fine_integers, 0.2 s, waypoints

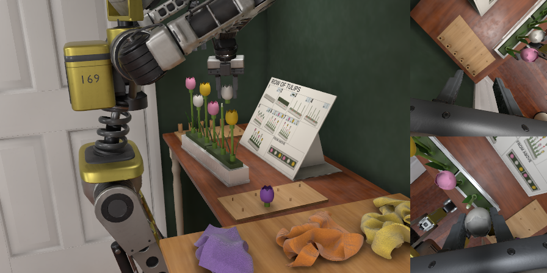R 347 66 280, 7 16 -98, 91 -41 0, 38. L 381 488 392, 5 -7 -100, -81 -59 0, 52. Base. Camera -81 -1122 546, 27 91 -31, 96 -29 -4
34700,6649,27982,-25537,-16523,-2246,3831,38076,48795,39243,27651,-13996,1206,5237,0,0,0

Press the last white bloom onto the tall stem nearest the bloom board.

33450,7166,28574,-25478,-16577,-2223,2833,38088,48794,39234,27653,-13995,1212,5237,-24,2,0
